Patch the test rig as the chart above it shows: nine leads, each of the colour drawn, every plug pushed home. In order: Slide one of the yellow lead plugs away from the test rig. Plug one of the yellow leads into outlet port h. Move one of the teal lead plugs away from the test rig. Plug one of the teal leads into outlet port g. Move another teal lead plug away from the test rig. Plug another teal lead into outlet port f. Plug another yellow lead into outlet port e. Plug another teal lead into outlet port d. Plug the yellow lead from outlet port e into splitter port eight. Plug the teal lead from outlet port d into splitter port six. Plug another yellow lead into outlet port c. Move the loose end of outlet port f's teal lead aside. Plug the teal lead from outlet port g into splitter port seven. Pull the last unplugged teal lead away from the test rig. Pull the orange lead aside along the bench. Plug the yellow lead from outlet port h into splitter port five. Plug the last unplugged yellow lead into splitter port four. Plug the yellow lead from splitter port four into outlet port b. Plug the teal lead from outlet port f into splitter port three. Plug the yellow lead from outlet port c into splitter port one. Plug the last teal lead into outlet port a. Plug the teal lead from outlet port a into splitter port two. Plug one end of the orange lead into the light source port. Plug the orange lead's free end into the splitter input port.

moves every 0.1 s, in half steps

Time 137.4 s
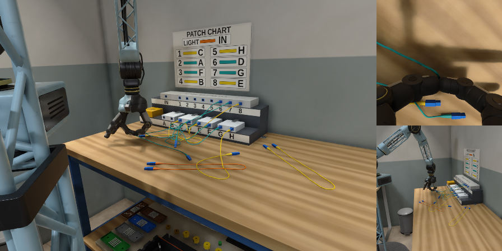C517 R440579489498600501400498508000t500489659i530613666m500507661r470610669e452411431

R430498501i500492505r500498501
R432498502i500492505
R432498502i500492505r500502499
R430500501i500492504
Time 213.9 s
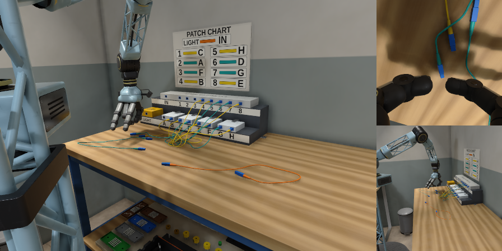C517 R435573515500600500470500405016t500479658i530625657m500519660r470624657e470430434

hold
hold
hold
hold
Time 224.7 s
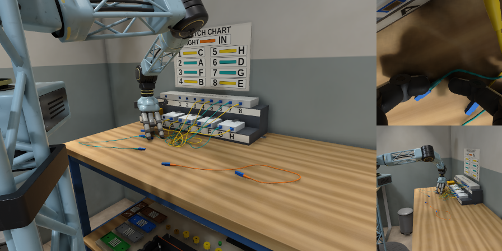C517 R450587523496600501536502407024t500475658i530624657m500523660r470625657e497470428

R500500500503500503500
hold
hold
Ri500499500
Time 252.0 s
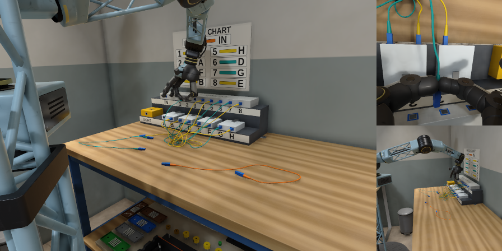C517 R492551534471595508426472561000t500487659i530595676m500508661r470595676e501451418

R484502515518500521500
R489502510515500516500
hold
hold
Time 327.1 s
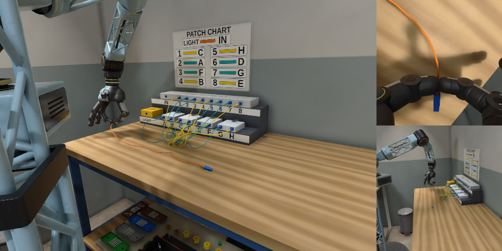C517 R411572518492599493403493523000t500488658i530594676m500508660r470594676e465436440

R559490611498568500500e485538525
R572492607498562500500e492544523
R578498600498548500500e494552523
R571504588500534500500e494558525
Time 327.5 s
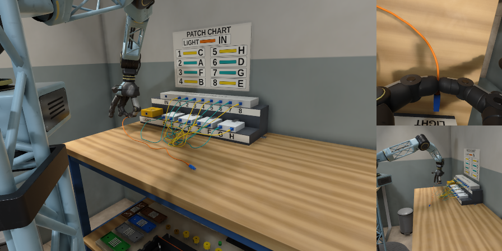C517 R425570539489599494420494559000t500488658i530594676m500508660r470594676e463446446

R556510565500518500500
R539510543
R519504521
hold
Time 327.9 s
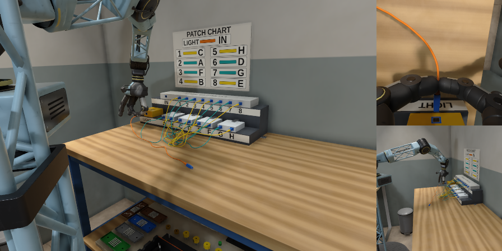C517 R431572547488599494423494564000t500488658i530594676m500508660r470594676e462455449

hold
hold
R502500500
R500500500500500498500
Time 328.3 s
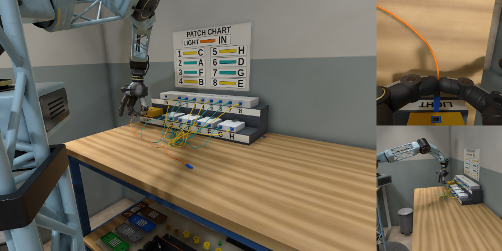C517 R432572547488599495423494563000t500488658i530594676m500508660r470594676e462454449

R500500500
hold
hold
hold
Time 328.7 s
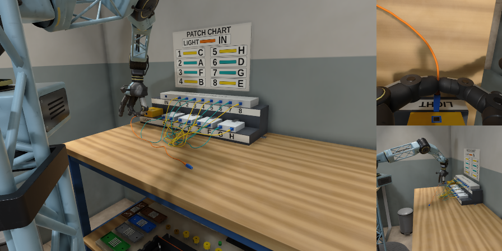C517 R432572547489599495423495564000t500488658i530594676m500508660r470594676e461454449

hold
hold
hold
hold
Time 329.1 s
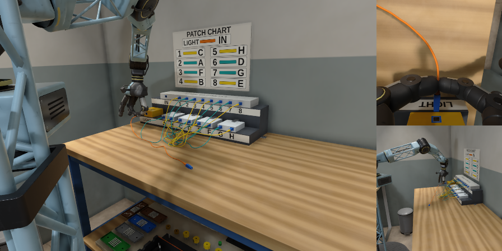C517 R431572547489599495423495563000t500488658i530594676m500508660r470594676e461454449

hold
hold
hold
hold
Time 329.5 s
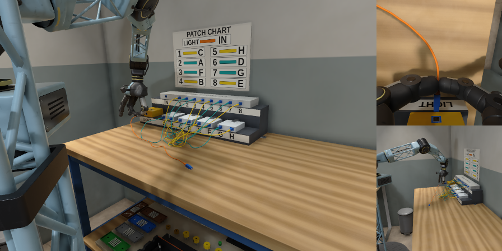C517 R431572547489599495423495563000t500488658i530594676m500508660r470594676e461454449

hold
hold
hold
hold
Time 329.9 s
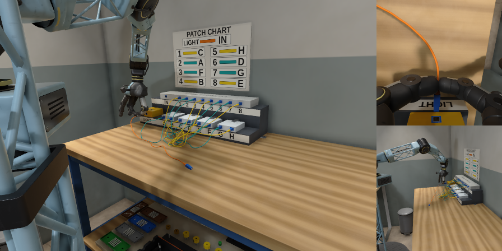C517 R431572547489599495423495563000t500488658i530594676m500508660r470594676e461454449

hold
hold
R505500505500498498500
R508502510
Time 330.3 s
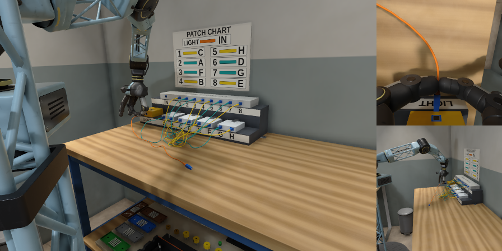C517 R432572548490599495422495563000t500488658i530594676m500508660r470594676e461454449

R509502513500498498500
R510502511
R510500511
R510500511
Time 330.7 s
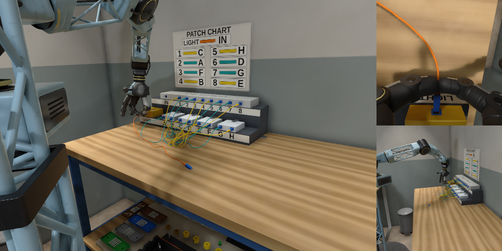C517 R434572550490599495422496562000t500488658i530594676m500508660r470594676e460456450

R508500510
R510500511
R511500513
R513500514
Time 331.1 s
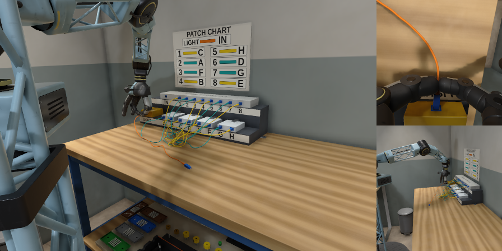C517 R435572552490599495422496562000t500488658i530594676m500507660r470594676e459458451

R515498516502496499500
R517498516502494499500
R511500513
hold
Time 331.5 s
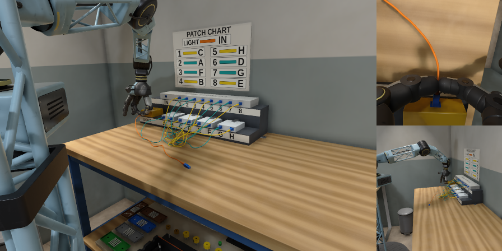C517 R436572553491599495420496560000t500488658i530594676m500507660r470594676e459460452

hold
hold
R507500506500498500500t500514491m500478485
R503500503t500505497m500492495
R502500500t500499500m500500501
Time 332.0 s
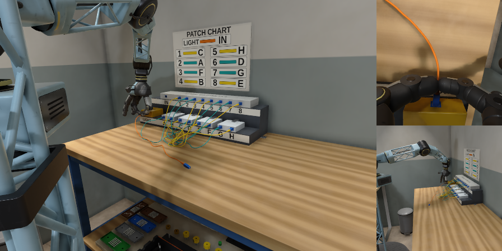C517 R436572553491599495420496560000t500487658i530594676m500507661r470594676e459459451

R502496499m500500501
R500480494500500500500m500501500
R500464482t500499500
R511460455500504500500t500497500i500506498m500504499r500506498e535442467
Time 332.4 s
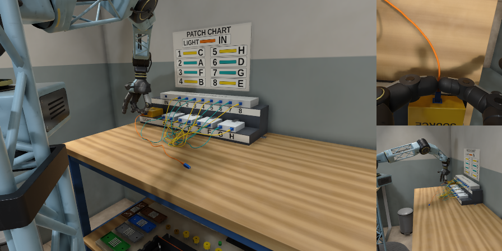C517 R436567551491599495420496560000t500486658i530594676m500509661r470594676e460455450

R527470426500506500500t500494500i500518491m500507499r500518491e556430450
R543486401500508500500t500492499i500518490m500510499r500518490e567424436
R553498387500512500500t500494500i500516490r500516490e569426430
R556504382500520500500t500497500i500515489m500504500r500515489
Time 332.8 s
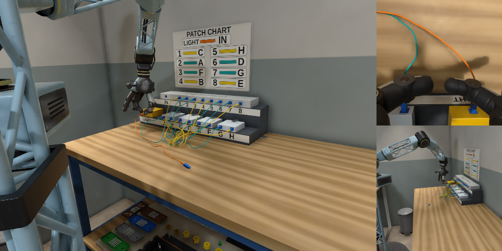C517 R445565531491600497425496566015t500479658i530614665m500518660r470614665e472440438

R557506380498526500500
R557506380498532500500i500508494r500508494
R557504380498538500500r500504497e537434427
R558504381498544500500
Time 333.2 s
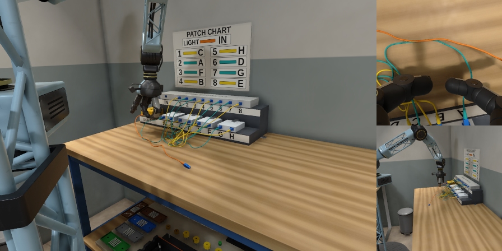C517 R457567506492600499443496582016t500479658i530624658m500518660r470624658e481424423

R556504382498546500500i500501499
R554502383499548498500
R554502383499550498500
R556502384497552497500e499446444
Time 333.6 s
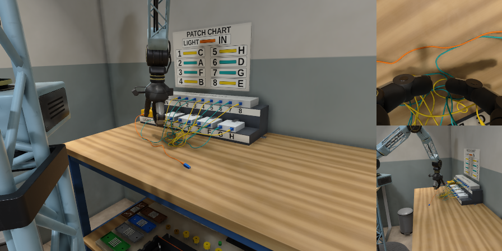C517 R468567482494600502476496597016t500479658i530623659m500518660r470624657e482410410

R555506386496554499500
R555506388497558497500
R553508387497560497500
R552508389497564497500
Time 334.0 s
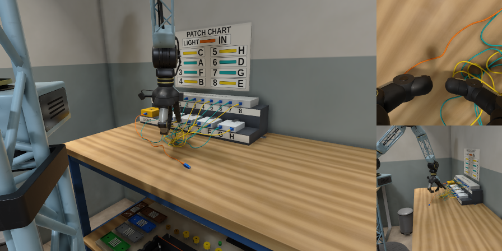C517 R479569459496600503517498598016t500479658i530623659m500518660r470624657e480401400

R554510392497568497500
R551512395495570497500
R548512399495570497500
R544514406494568499500
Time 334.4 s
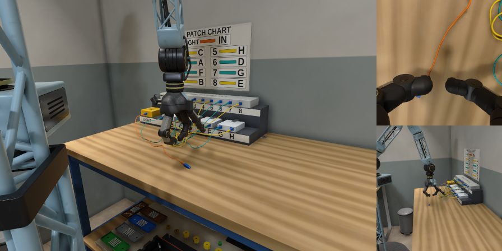C517 R488571440499600502558499581016t500479658i530623659m500518660r470624657e477395396

R541512419494562499500e505496487
R529510441496548499500e504498491
R518506461496530499500e501498496
R509502480498514500500
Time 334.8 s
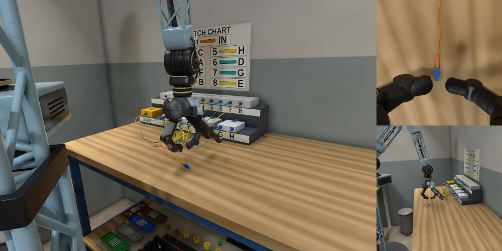C517 R495573426500600500584500555016t500479658i530623659m500518660r470624657e478395393

hold
R500500500
hold
hold
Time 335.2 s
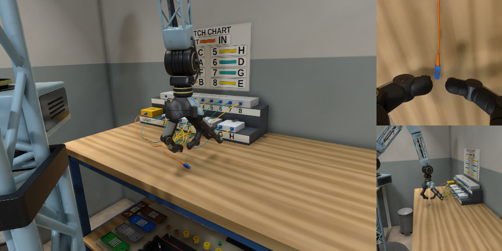C517 R495573426500600500584500555016t500479658i530623659m500518660r470624657e478395393

hold
R492518508501500496500
R485538519503500495500
R480554524504500493500
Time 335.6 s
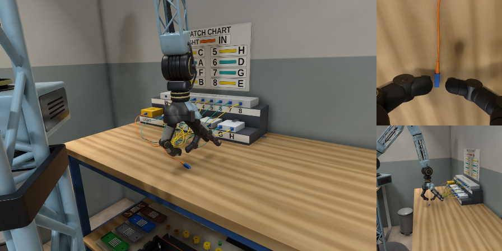C517 R494578429502600501584498555016t500479658i530623659m500518660r470624657e477397399

R485556517504500493500t500502500m500498500
R489546510t500505500m500495500
R495534503t500505500
R500518500t500505500m500495500
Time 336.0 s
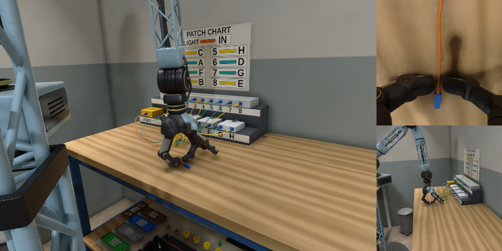C517 R492587430504600503584495554008t500483658i530623659m500514660r470624657e474404410

Rt500504500m500495500
Rt500503500m500495500
Rt500503500m500495500
Rt500504500m500496500
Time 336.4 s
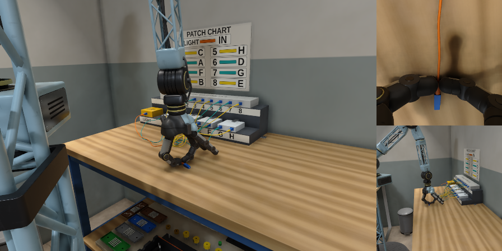C517 R492587430505600503584495555000t500486658i530623659m500509660r470624657e474405411

Rt500504500
Rt500501498i500500499m500495497r500499501
Rt500501498i500499501r500498502
Rt500503498i500499501m500493496r500497503
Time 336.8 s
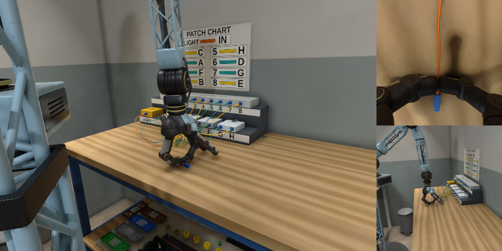C517 R492587430505600503584495555000t500487657i530620661m500508660r470623658e474405411

Ri500499500r500497503
R498496500t500505498i500499501m500493496r500497503
R500478502m500492496r500497502
R497454505500496500500t500505497i500495503m500491495r500498502
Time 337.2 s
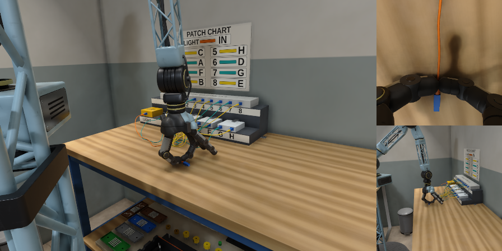C517 R492584431505600503584495555000t500487658i530620661m500508660r470619662e474404410

R485424521502484500500t500506497i500498502m500490495r500498501
R468408539502468500500i500498501m500490494r500496503
R449410564502450500500t500507496i500496503m500489494
R435422579501436502500i500499501m500488493r500495504
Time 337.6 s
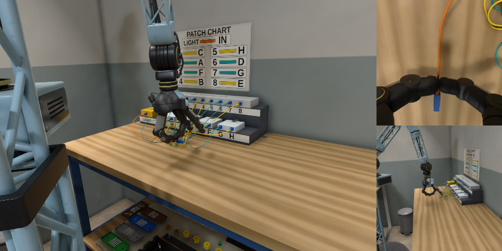C517 R484567440504600505566493575000t500487658i530612668m500508660r470615665e467391399

R430432590503428505500
R430434592503428505500t500508495i500505496m500487492r500496502e515486463
R432438599503430505500e520498476
R433444605503432505500t500509495m500485491r500498501e525510492
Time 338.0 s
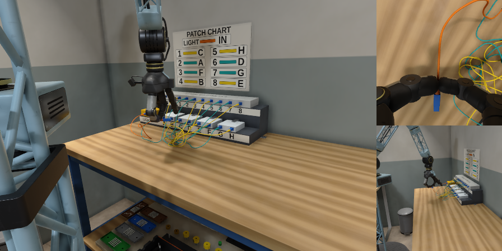C517 R470554459499600507522493597000t500487658i530616665m500508660r470610667e467387393

R435452612501434504500t500509494i500497502r500498502e529524509
R439460615501436504500t500510494i500495503m500484490r500497502
R443468622501440504500
R446474627501444504500t500511493i500495503m500483488r500497501
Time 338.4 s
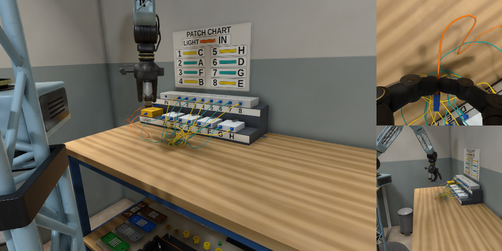C517 R458546483494600505478494597000t500487658i530611667m500507660r470607670e472393398

R449480632501448502500i500494503m500482488r500498501
R453484633501450502500e517570574
R457488633501452502500t500512492i500496503m500481487r500498502e511580579
R464492635500454500500e502586585
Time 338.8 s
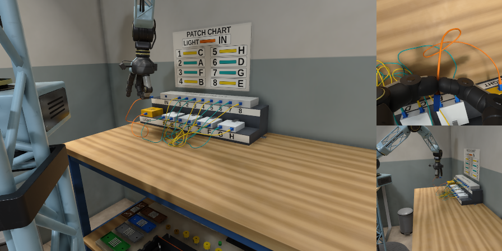C517 R448542510490600501445494583000t500487658i530606671m500507660r470606671e475408413

R477498634500458500500t500513492i500497502m500480486r500497502
R491504630500464502500t500513491m500479485
R510514618500474502500
R525520605498484500500t500514491i500498501m500478484r500498501
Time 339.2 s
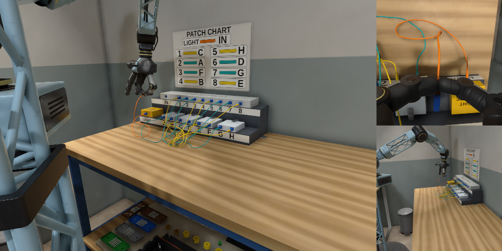C517 R448544536489599497427494568000t500487658i530603672m500508660r470603672e473428431

R536524597498488500500
R542526589498492500500t500515490i500497501m500476483r500497501e475600560
R544528579500494500500
R538526561t500516489i500497501m500475481r500497501
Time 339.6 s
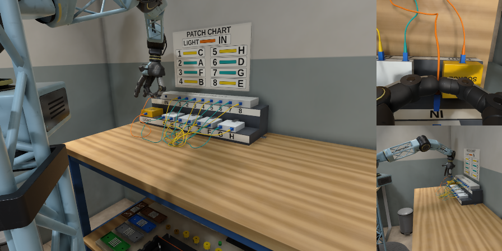C517 R456549553488599494423495563000t500488658i530599674m500507661r470600674e467449444

R531520543
R519512523i500498501m500474480r500497501
hold
Rt500517488i500497502m500473479r500497502
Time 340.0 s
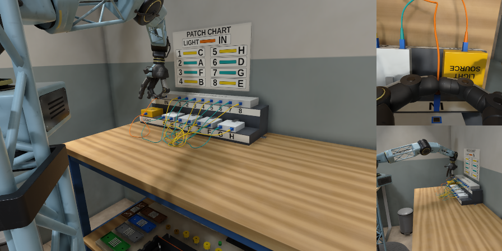C517 R459551557489599494423495564000t500488658i530598674m500507661r470597675e464457449

hold
R500498500500500498500
R500500500
R500500502500500500500
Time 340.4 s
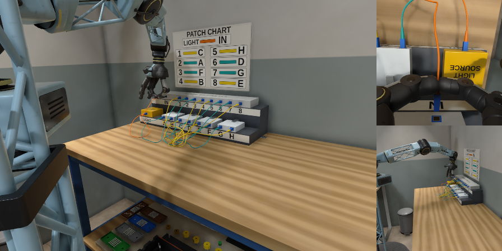C517 R459551557490599495423495564000t500488658i530596676m500508661r470595676e464456448

R505500505501500502500
R508498510
R510498511
R507500512
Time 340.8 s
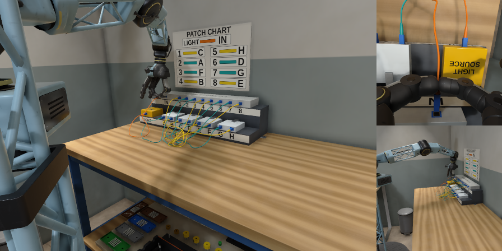C517 R460550559488599495423494563000t500488658i530596676m500508661r470595676e463458449

R510500511
R510502511
R508500510
R507500512
